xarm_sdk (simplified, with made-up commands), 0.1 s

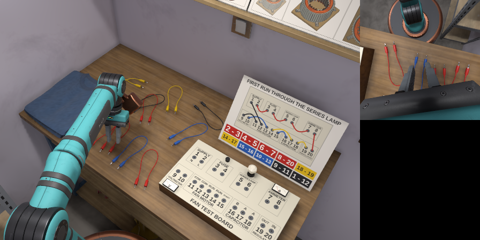R 419 -31 140, -34 4 -94, 10 100 1, 26. Camera -350 -359 1153, 66 6 -75, 9 -100 -1
arm.set_servo_cartesian([418.5, -31.2, 139.9, 179.6, -20.1, 174.6])
arm.set_gripper_position(198)

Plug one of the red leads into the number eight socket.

arm.set_servo_cartesian([378.9, -88.2, 122.7, 179.7, -23.7, 174.1])
